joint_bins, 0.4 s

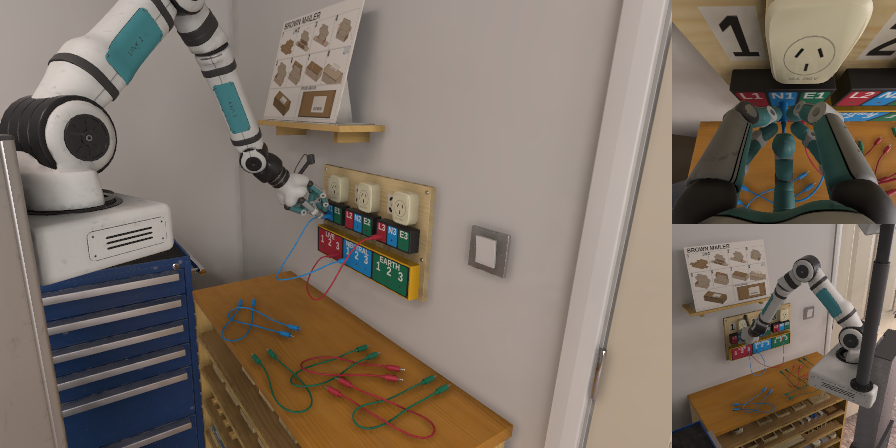R joints -8 36 114 60 -27 109, 707 -13 314, 69 -31 -66, -73 -32 -61, 21, tips 0 -18 147, 17 -6 147, 10 14 147, 12 -17 94, -15 -5 146. Torso joints 942. Camera -250 -697 593, 81 53 -26, 55 -84 2

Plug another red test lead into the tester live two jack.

122 105 143 166 134 93 35 128 128 128 128 128 128 128 128 128 128 128 128 128 128 128 128
